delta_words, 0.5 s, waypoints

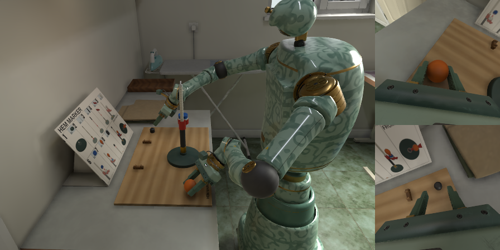R -173 630 1172, -60 79 13, 21 0 98, 48. L -11 666 713, -72 65 -22, -30 0 95, 46. Base. Camera 713, -1 49 87, 100 3 0

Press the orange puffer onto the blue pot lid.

R right 0 tipaway 0 L up 70 away 40 tipaway 0 close 10 B500500500
